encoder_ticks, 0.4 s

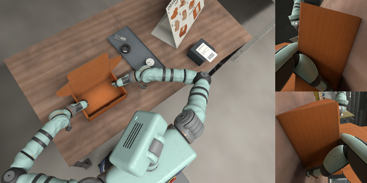R joints 42 67 -44 117 90 -27 -48, 500 -138 36, 55 25 -79, 0 95 30, 22, tips 13 4 105, 19 37 100, 6 40 100. L joints 67 62 -71 112 91 -22 -46, 497 59 29, 49 -29 -82, 18 96 -23, 21, tips 1 7 102, 15 -28 95, 4 -26 99. Torso joints 179. Base. Camera 119 131 1179, 22 -29 -93, -57 -81 12
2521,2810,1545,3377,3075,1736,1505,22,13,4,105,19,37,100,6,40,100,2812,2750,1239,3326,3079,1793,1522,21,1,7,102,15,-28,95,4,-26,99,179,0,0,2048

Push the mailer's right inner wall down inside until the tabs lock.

2521,2801,1535,3368,3040,1724,1519,6,13,4,105,17,30,94,5,29,93,2792,2745,1244,3317,3111,1817,1449,21,1,7,103,15,-29,96,4,-26,99,178,0,0,2048
